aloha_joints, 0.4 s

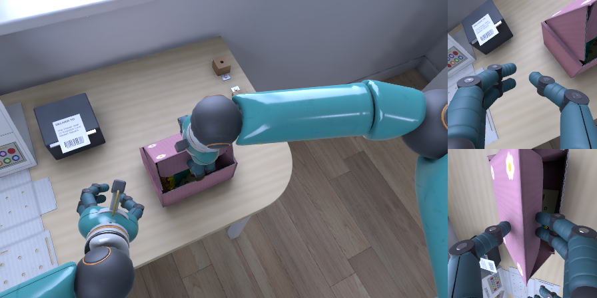R joints 138 50 -94 94 -88 74 71, 599 -43 141, 34 1 -94, -94 -5 -34, 32, tips 0 -24 144, 12 25 146, -12 25 146. L joints 122 74 -84 132 -130 73 -29, 562 131 135, 71 -10 -70, -44 -84 -32, 17, tips 0 18 145, 12 -16 147, -12 -16 146. Torso joints 323. Base. Camera 309 84 746, 39 -28 -88, -41 -91 11
[2.121, 1.290, -1.470, 2.302, -2.269, 1.276, -0.507, 0.13, 0.000, 0.018, 0.145, 0.012, -0.016, 0.147, -0.012, -0.016, 0.146, 2.412, 0.869, -1.644, 1.634, -1.545, 1.293, 1.242, 0.25, 0.000, -0.024, 0.144, 0.012, 0.025, 0.146, -0.012, 0.025, 0.146, 0.323, 0.000, 0.000, 0.000]

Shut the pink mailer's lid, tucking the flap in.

[2.148, 1.344, -1.540, 2.245, -2.264, 1.174, -0.871, 0.13, 0.000, 0.018, 0.145, 0.012, -0.016, 0.146, -0.012, -0.016, 0.146, 2.421, 0.915, -1.733, 1.911, -1.891, 1.201, 1.582, 0.26, 0.000, -0.025, 0.145, 0.012, 0.026, 0.146, -0.012, 0.026, 0.147, 0.322, 0.000, 0.000, 0.000]
